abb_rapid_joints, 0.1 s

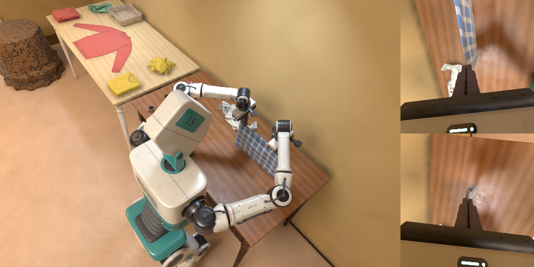R joints 94 24 -71 71 -104 101 133, 610 -156 1016, 26 0 -97, -97 -2 -26, 2. L joints 113 16 -103 66 -78 83 -40, 609 96 1015, 25 0 -97, -97 -1 -25, 2. Torso joints 305. Base. Camera -229 -516 2118, 41 49 -77, 79 -61 3
T_ROB_R: MoveAbsJ [94.4,23.8,-70.8,71.0,-104.0,100.7,133.4], vmax, fine, tool0;
T_ROB_R: g_MoveTo 2.3;
T_ROB_L: MoveAbsJ [112.7,15.7,-103.3,66.1,-78.4,83.3,-40.5], vmax, fine, tool0;
T_ROB_L: g_MoveTo 2.2;
Set_torso [305.2];
Set_base [0.0,0.0,0.0];

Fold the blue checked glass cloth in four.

T_ROB_R: MoveAbsJ [94.0,24.6,-70.7,73.1,-104.3,100.6,135.0], vmax, fine, tool0;
T_ROB_R: g_MoveTo 0.0;
T_ROB_L: MoveAbsJ [112.9,16.3,-103.4,67.8,-78.6,83.1,-39.4], vmax, fine, tool0;
T_ROB_L: g_MoveTo 0.5;
